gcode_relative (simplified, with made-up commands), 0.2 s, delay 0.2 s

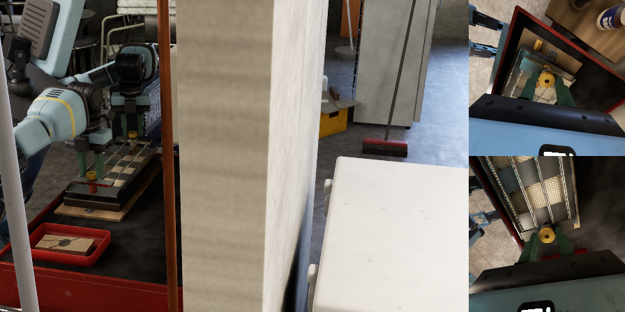R 378 -132 108, 0 0 -100, 100 -5 0, 35. L 376 165 107, 0 -1 -100, 96 29 0, 35. Base. Camera 1052 -1462 798, -20 89 -40, 98 22 1

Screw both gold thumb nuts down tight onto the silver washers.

T1 G91 G1 X0.4 Y-0.2 Z-0.3 A0.0 B-0.1 C25.6 S34.9
T2 G91 G1 X0.0 Y0.0 Z0.0 A0.3 B0.0 C25.3 S34.6
